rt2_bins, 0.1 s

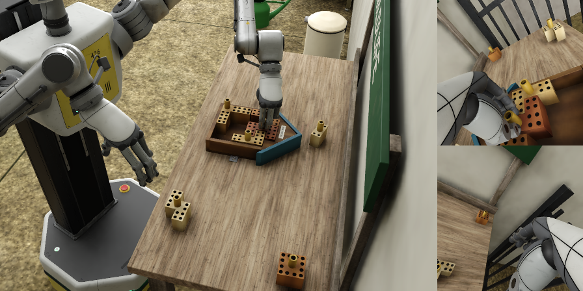R 515 -224 312, 0 0 -100, 100 0 0, 104, tips 9 -10 133, 25 112 135, 7 113 135, -11 113 131. L 553 277 78, 2 -8 -100, -63 77 -7, 11, tips 16 -37 135, 25 -65 136, 7 -63 135, -11 -40 66. Camera 1049 -650 994, -42 58 -70, 82 58 -1

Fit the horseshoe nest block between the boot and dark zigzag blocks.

0 128 128 128 128 128 128 0 128 128 128 128 128 128 128 128 128 128 128 128 128 128 128 128 128 128 255 128 128 128 128 128 128 128 128 128 128 128 128
